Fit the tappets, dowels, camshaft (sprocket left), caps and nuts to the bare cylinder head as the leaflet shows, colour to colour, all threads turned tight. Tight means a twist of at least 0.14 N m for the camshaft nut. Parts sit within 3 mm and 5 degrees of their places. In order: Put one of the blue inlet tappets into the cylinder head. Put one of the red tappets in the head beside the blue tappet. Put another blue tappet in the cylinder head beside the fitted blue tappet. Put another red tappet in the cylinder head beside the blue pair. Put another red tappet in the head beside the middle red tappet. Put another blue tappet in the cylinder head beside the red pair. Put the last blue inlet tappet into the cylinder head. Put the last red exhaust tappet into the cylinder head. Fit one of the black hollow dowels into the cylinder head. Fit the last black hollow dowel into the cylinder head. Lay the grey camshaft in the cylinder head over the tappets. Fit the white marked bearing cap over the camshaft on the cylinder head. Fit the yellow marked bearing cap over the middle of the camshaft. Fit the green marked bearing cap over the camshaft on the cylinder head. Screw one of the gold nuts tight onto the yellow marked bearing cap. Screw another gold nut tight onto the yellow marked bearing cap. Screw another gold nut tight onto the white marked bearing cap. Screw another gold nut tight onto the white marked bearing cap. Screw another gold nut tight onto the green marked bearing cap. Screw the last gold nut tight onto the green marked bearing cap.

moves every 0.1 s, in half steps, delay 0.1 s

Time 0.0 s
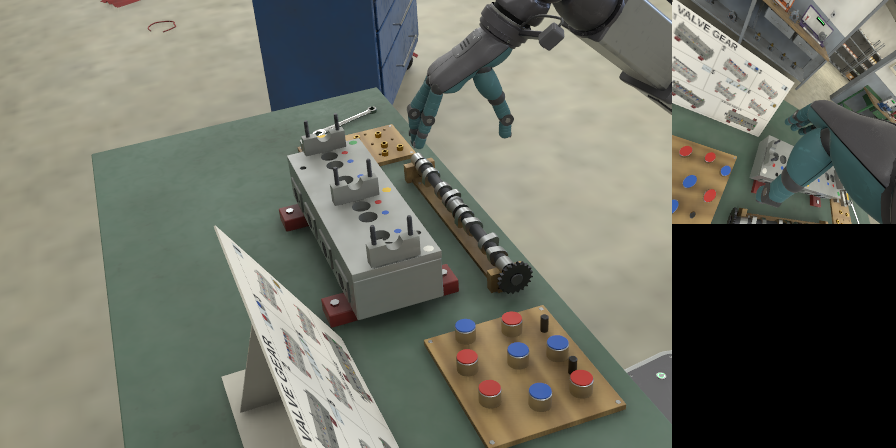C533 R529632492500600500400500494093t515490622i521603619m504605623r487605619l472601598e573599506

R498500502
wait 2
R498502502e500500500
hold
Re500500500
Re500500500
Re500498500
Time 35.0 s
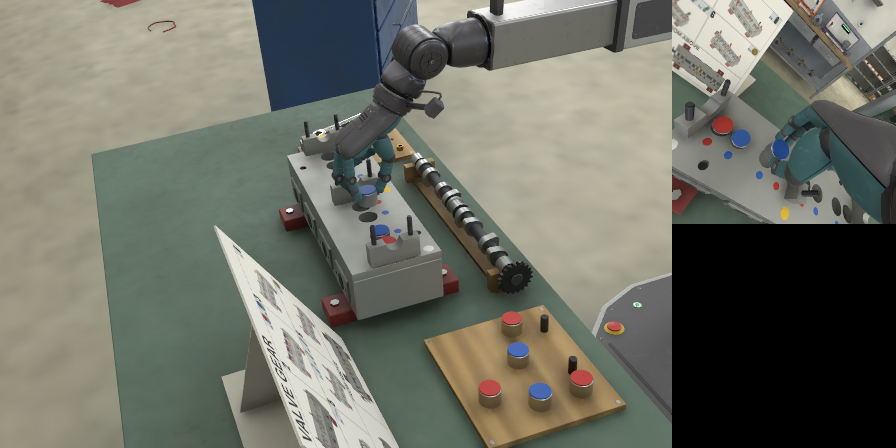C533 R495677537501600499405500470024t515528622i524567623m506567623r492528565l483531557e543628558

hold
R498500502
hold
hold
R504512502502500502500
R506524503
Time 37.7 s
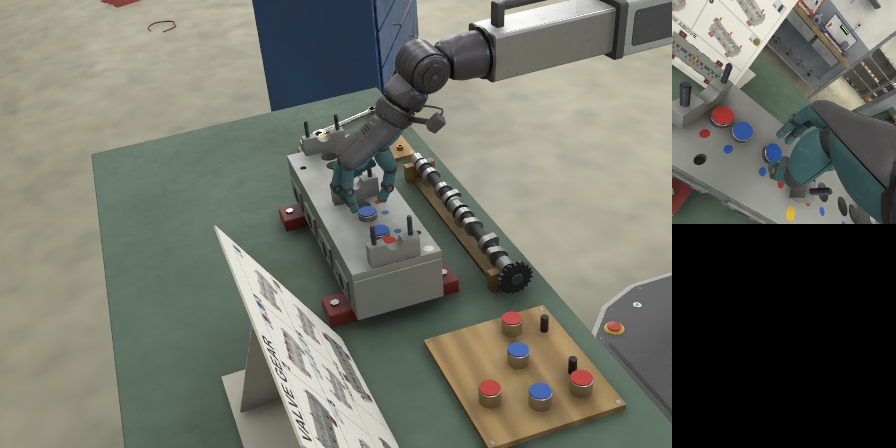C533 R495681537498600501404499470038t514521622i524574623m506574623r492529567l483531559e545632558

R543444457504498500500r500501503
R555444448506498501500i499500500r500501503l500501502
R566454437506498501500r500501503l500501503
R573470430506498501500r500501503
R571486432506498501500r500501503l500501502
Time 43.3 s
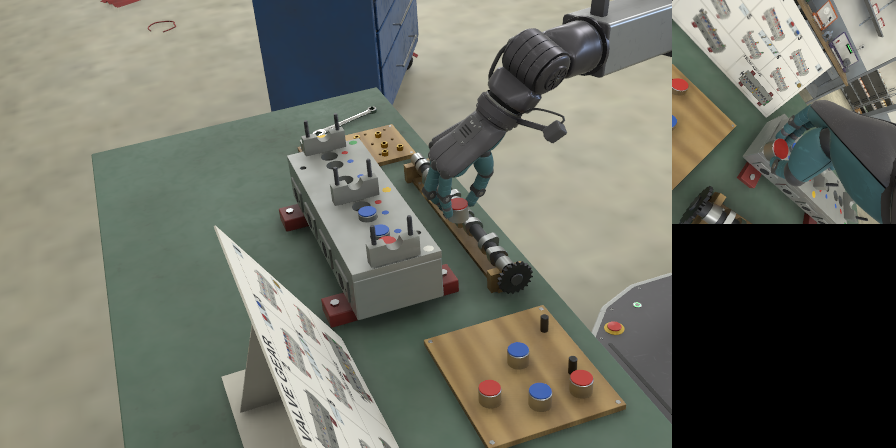C533 R527668509494598518406501465024t515528622i524568623m507567622r492528564l483531556e575621527

R426498576
R428500576
R428500578
R426502578
R428504576
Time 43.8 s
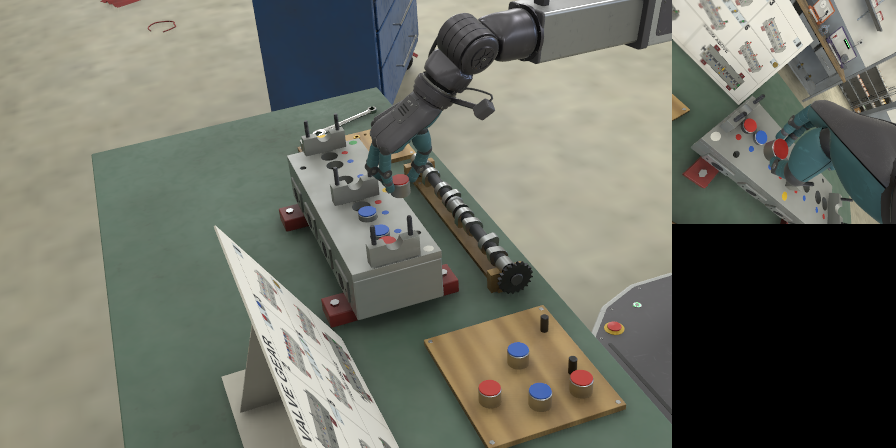C533 R507668530494598518406501465024t515528622i524568623m507567622r492528564l483531556e558621544

R436510567
R447520556
R463532538
R479538522
R491538511
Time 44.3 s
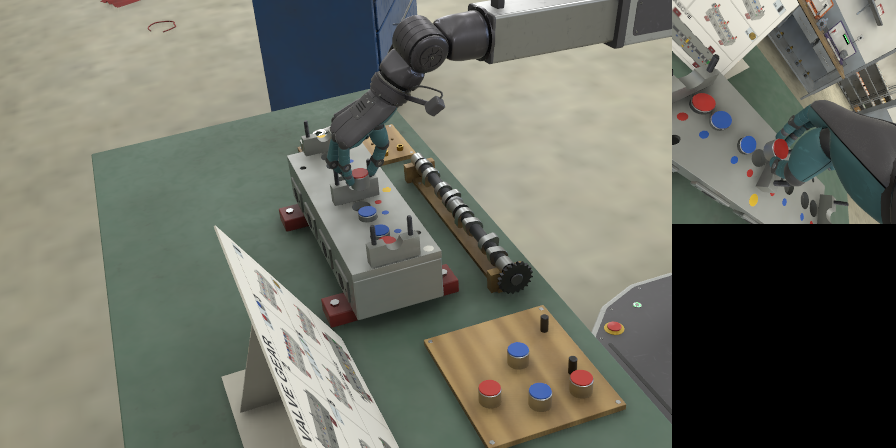C533 R493674544494598518406501465024t515528622i524568623m507567622r492528564l483531556e544625558

R495532507
R498518504
hold
hold
R502508502
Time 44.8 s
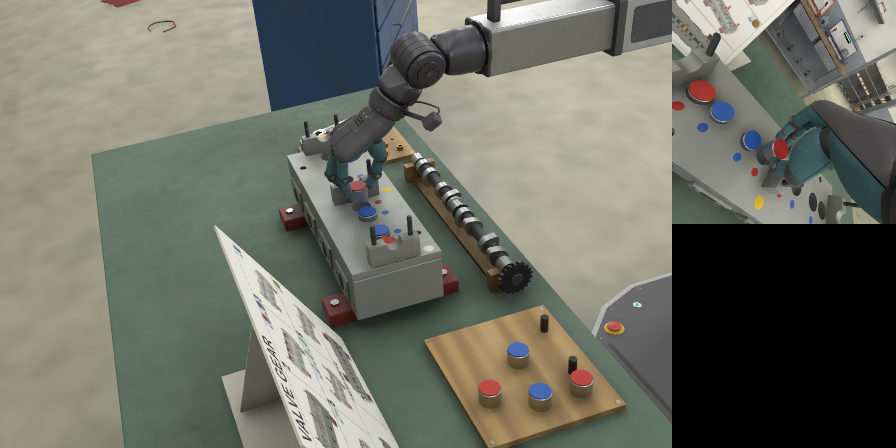C533 R492679545494598518406500465024t515528622i524568623m507567622r492528564l483531556e543631559

R502514504498500500500
R501516506
R502514504498500502500
R502512502
R500508502
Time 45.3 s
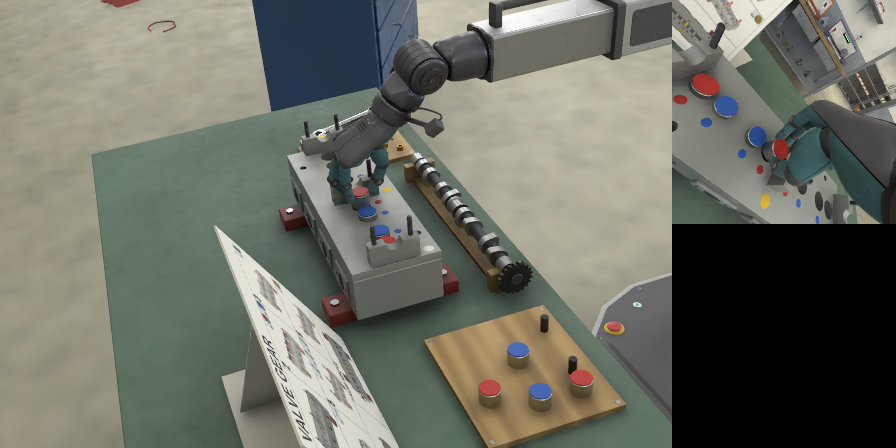C533 R492683546493598517406499465024t515528622i524568623m507567622r492528564l483531556e544634560

R498506504
R496506503
R498510502
R500516500
Rt502513496i499494499m499495499
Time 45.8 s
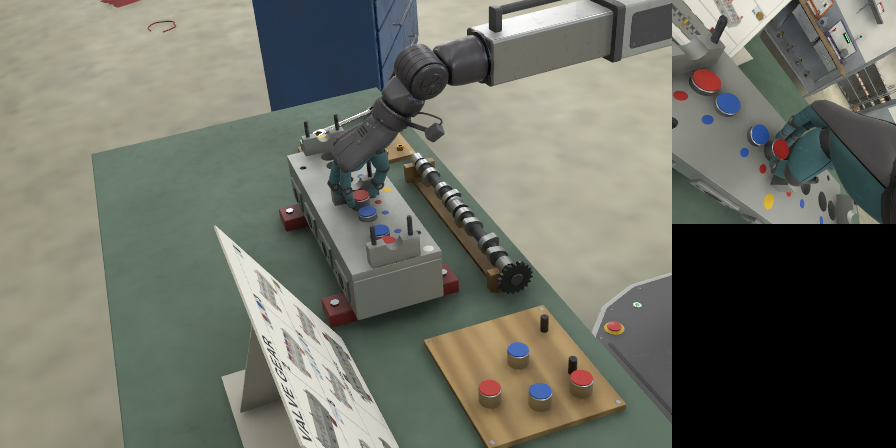C533 R492685546493598517406499465024t515528622i524568623m507567622r492528564l483531556e544636560

hold
hold
hold
Rt500509497i499495499m500496498
Rt500503499i500498499m500499499r500500499
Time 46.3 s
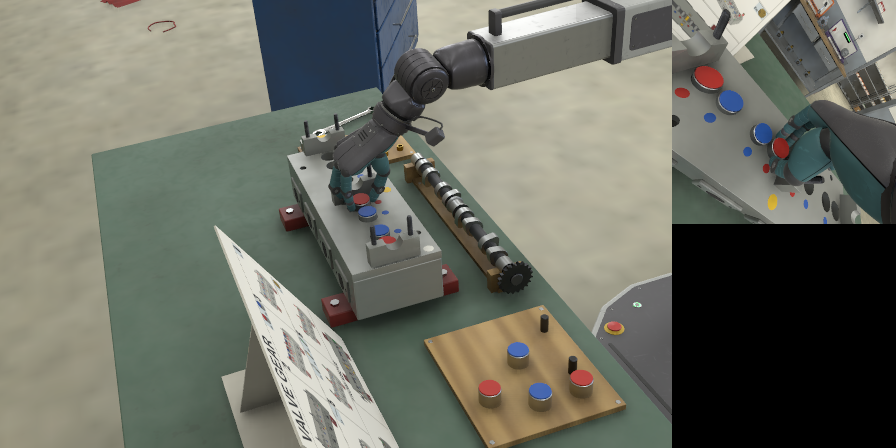C533 R492686546493598517406499465024t516528622i524568623m506567623r492528564l483531556e544637560

Rt500499500i500501500m500501500r500500501
Rr499500500
R498490502t500499500i500501500m500501500r500500499
R500480500i500501500m500501500r500500499
R500476498t500497500i500503500m500504500r501500500l500500501
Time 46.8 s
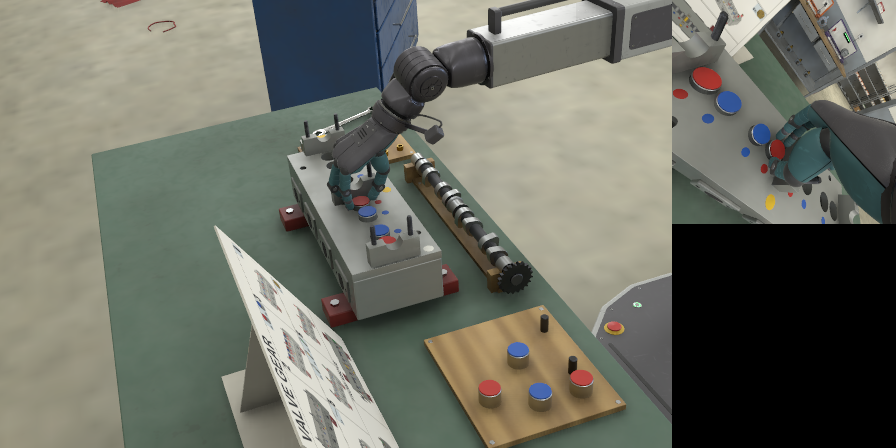C533 R492685546493598517406499465027t516527622i524570623m506568623r492528564l483531556e544636560

R503474494t500493500i500506500m500507500r500501505l499501504
R508470483498500498500t499494500i500505500r500501506l500500506
R514466467496502498500l500500509
R520456448496502500500t499498500r499502508l500501507
R528452433496500500500r499502507
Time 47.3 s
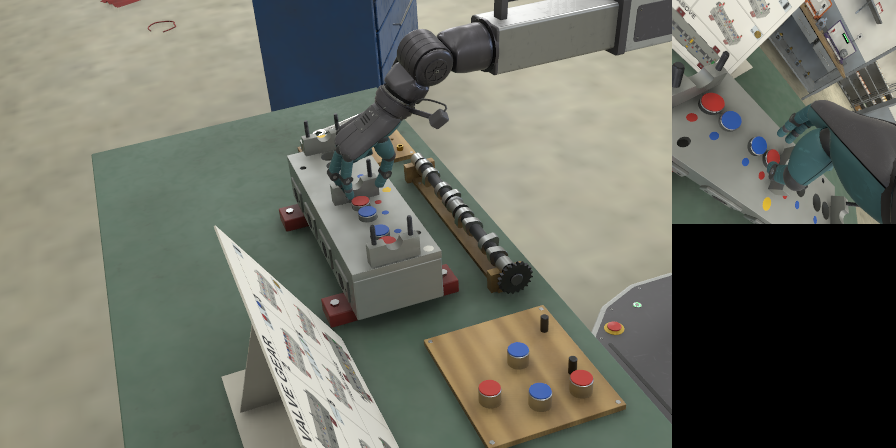C533 R495676540494599515406499466040t515520622i524576623m506575623r492529571l482531564e545629557

R533458423496502498500
R536468416496502498500r500501503l500500504
R539480410496500498500
R539490408494500497500r500500501l500500503
R539496408494502497500
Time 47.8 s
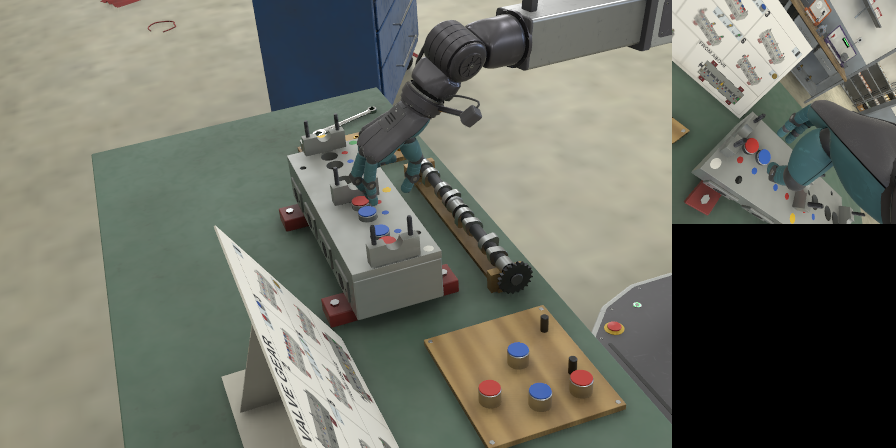C533 R505667517495599512406499467041t515520622i524576623m506575623r491532578l482532569e553621539

R539498408494502497500
R539500408
R539502408494500499500
R539510410494502499500
R539520412494502497500
